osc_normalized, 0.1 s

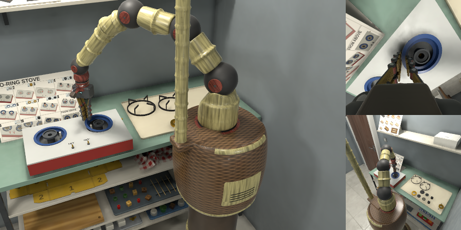R 559 443 120, 0 0 -100, -68 -73 0, 12. Base. Camera -943 639 1079, 76 -34 -55, -40 -92 1

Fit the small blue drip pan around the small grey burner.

[-0.017, -0.098, 0.020, 0.005, -0.003, 0.000, 0.21, 0.000, 0.000, 0.000]
